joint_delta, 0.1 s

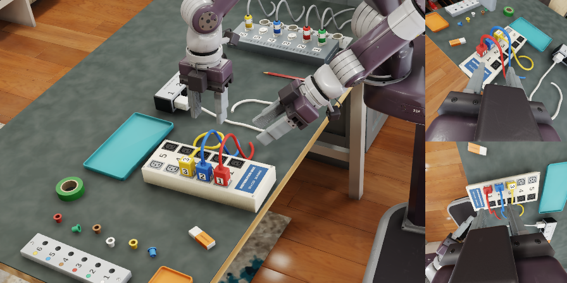R joints 47 13 17 93 2 52 -42, 342 -484 213, 6 -3 -100, -9 -100 3, 47. L joints -73 20 64 48 46 -11 -40, 276 -396 134, 38 -74 -56, -89 -46 0, 47. Torso joints 583. Camera 1371 26 1077, -69 -34 -63, -36 93 -11

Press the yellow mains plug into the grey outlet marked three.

R500500500500500499500500 L520403624474429510559500
